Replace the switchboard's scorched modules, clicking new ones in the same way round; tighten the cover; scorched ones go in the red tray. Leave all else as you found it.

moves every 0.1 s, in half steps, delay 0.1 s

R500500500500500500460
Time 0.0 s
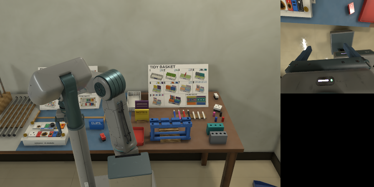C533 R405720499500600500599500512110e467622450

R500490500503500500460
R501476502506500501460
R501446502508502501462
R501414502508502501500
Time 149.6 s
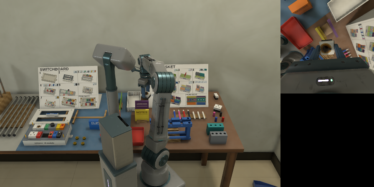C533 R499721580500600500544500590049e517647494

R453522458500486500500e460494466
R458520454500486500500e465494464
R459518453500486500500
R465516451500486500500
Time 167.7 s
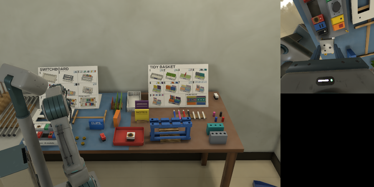C533 R377740536500600500520500598043e407653459

R377504494500474500500
R383512495500478500500e445524521
R407528496501484502500
R436544497501490502500
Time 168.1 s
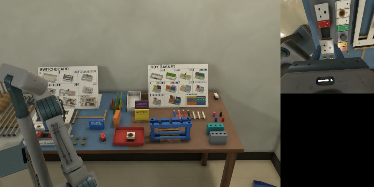C533 R354743535501600500504500600043e397658463

R469544500
R490532500
R500516500
hold
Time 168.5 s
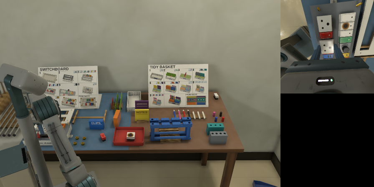C533 R350750535500600500503500600043e394660465

hold
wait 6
R500502500
R502506499
R502508499
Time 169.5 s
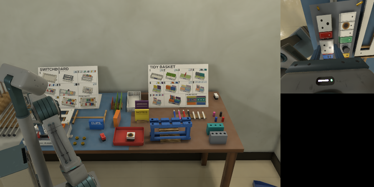C533 R350750535500600500503500600043e394660466

R502508499
R502508499
R500510500
R500510500
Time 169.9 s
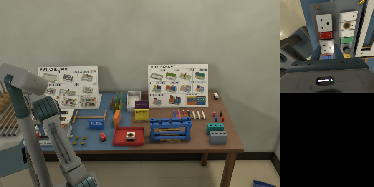C533 R351752535500600500503500600043e394660466

R500510500
R500510500
R499510498
hold
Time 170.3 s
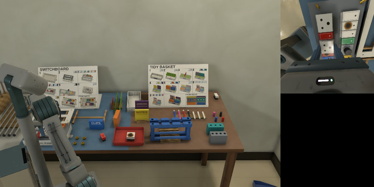C533 R351754535500600500503500600043e393661467

hold
hold
R500510500
R500520500
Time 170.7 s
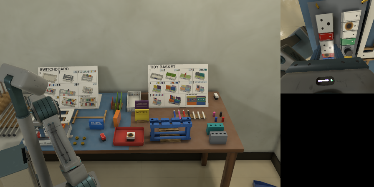C533 R350755535500600500503500600043e393661467

R500526500
R500528500
R500534500
R500538500
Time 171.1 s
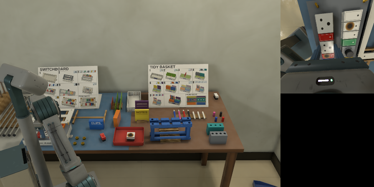C533 R351757535500600500503500600043e393661467

R500538500
hold
R500526500
R502514499
R502502499
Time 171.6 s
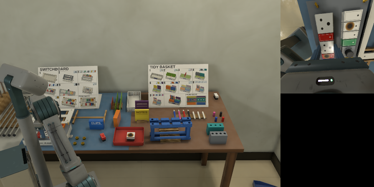C533 R350757535499600501503499600043e393661467

R502494499
R502490499
hold
hold
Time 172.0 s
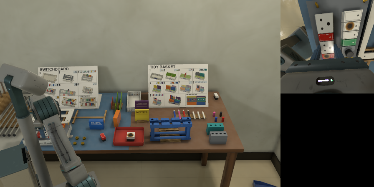C533 R351756535500600500503500600043e393661467

hold
R500504500
R500510500
R500512500
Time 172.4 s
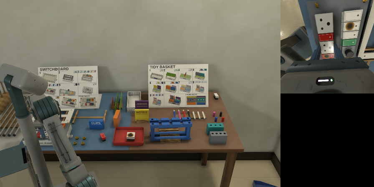C533 R351757535499600501503499600043e393661467

R502510499499498498500
R500506500
R500502500499500498515e492504496
hold
hold
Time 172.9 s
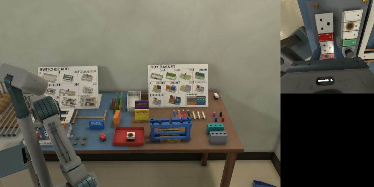C533 R351757535500600500503500600058e392661467

hold
R502496499
R502486499
R504474499
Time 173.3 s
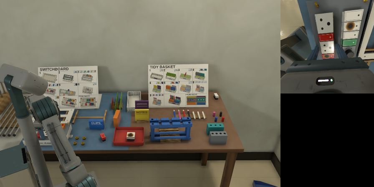C533 R351756535500600500502500600058e393661467

R523464500
R540462499
R546472499
R536488500
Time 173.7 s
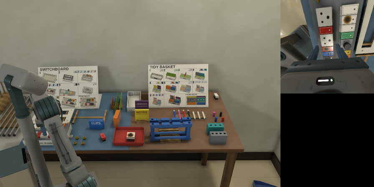C533 R357749535500600500503500600058e397658464

R522498498
hold
hold
hold
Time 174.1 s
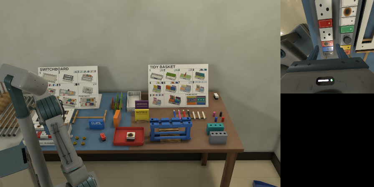C533 R359749535500600500503500600058e399657463

hold
R500512500
R498526501
R498538501
R498542501
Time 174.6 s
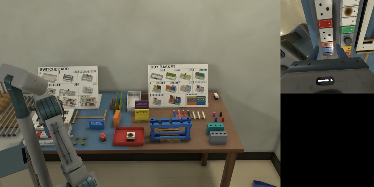C533 R359752535500600500502500600058e398658465

R501538502
R501530502
R500516500
hold
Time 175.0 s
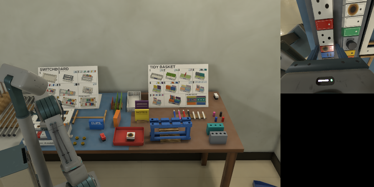C533 R359758535500600500503500600058e397659467

hold
R500510500500500500460
R500508500497500500460
R500508500492500499460
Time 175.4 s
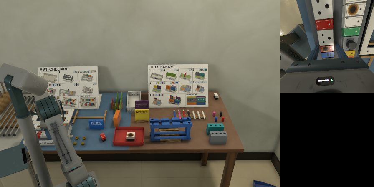C533 R359758535500600500503500600049e397660467

R500506500487498500490
R500504500484498500490
R500504500482500499490
R500504500483500498500
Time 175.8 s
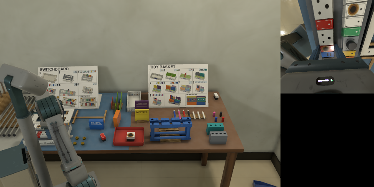C533 R359758535500600494502506600049e396661469

hold
hold
hold
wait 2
R500510500500498500510
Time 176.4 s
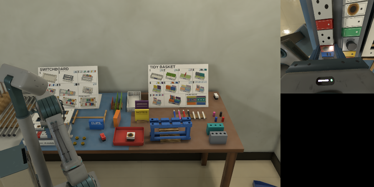C533 R359757535500599490503510599049e396662471

R500512500508498501500
R500516503516500500500
R501514502516500500500e495490478
R500512503
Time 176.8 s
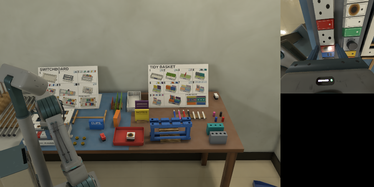C533 R359758535500600498502502600058e397659467

R500510503503500500460
R501508502507500499460
R500506500514500499460
R502504499522500498490
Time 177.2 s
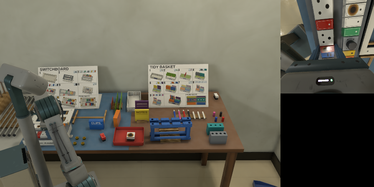C533 R359758535500600502502498600048e397658465

R502504499524500498490
R502504499524500498490
R500504500522500498500
R501508502514500499500
